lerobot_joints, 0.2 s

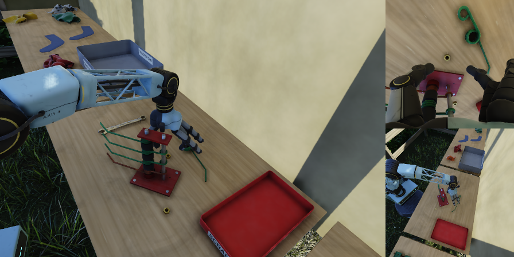R joints -18 28 17 81 -13 69 64, 711 340 78, 8 -4 -100, 89 -45 9, 76, tips 0 -49 175, 30 125 157, 0 51 178, -30 124 157. Torso joints 199. Base. Camera 535 -294 716, 30 71 -64, 94 -33 9
{"j1.pos": -17.5, "j2.pos": 28.2, "j3.pos": 17.0, "j4.pos": 81.5, "j5.pos": -13.2, "j6.pos": 68.8, "j7.pos": 63.6, "grip.pos": 50, "thumb_x.pos": 0.0, "thumb_y.pos": -48.6, "thumb_z.pos": 174.6, "index_x.pos": 30.3, "index_y.pos": 124.5, "index_z.pos": 156.8, "middle_x.pos": 0.0, "middle_y.pos": 51.1, "middle_z.pos": 177.5, "ring_x.pos": -30.3, "ring_y.pos": 124.0, "ring_z.pos": 157.3, "t1.pos": 198.9, "forward.pos": 0.0, "left.pos": 0.0, "turn_left.pos": 0.0}

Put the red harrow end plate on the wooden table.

{"j1.pos": -17.5, "j2.pos": 28.2, "j3.pos": 17.0, "j4.pos": 81.5, "j5.pos": -13.2, "j6.pos": 68.8, "j7.pos": 63.6, "grip.pos": 100, "thumb_x.pos": 0.0, "thumb_y.pos": -88.6, "thumb_z.pos": 177.6, "index_x.pos": 30.3, "index_y.pos": 124.6, "index_z.pos": 156.7, "middle_x.pos": 0.0, "middle_y.pos": 89.1, "middle_z.pos": 178.4, "ring_x.pos": -30.3, "ring_y.pos": 123.8, "ring_z.pos": 157.5, "t1.pos": 198.9, "forward.pos": 0.0, "left.pos": 0.0, "turn_left.pos": 0.0}
